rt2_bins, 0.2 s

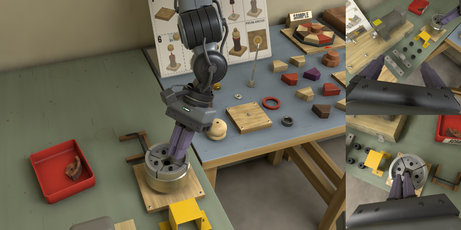R 500 -261 108, 50 7 -86, 13 -99 0, 8. L 611 88 214, 25 -65 -72, -96 -25 -11, 94. Base. Camera 877 140 705, -50 -55 -66, -74 67 0

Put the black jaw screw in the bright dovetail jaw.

0 128 128 125 128 128 128 255 128 128 128 128 128 128 0 128 128 128
